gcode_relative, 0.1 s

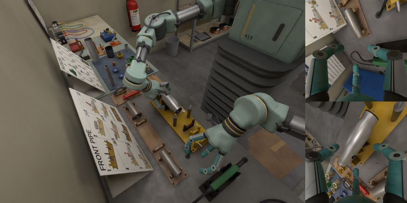R 488 -171 120, -53 -5 -84, 85 -4 -53, 92, tips 0 -54 146, 47 27 147, -47 27 147. L 566 172 165, 57 -7 -82, -82 -5 -57, 68, tips 0 42 147, 36 -21 147, -36 -21 147. Base. Camera 764 255 687, -30 -57 -76, -84 53 -7

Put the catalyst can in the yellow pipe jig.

T1 G91 G1 X-4.2 Y-0.1 Z-7.5 A-0.6 B-0.2 C-0.2 S92.6
T2 G91 G1 X0.0 Y0.0 Z0.0 A0.0 B0.0 C0.0 S68.0
